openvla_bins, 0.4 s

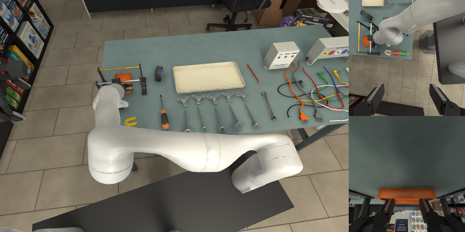R -273 -154 931, -9 -32 94, -99 11 -6, 51. L -384 -39 448, 9 39 92, 20 89 -40, 85. Camera 750, 0 -51 -86

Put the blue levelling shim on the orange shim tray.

130 136 110 128 128 128 153 128 128 128 128 128 128 255
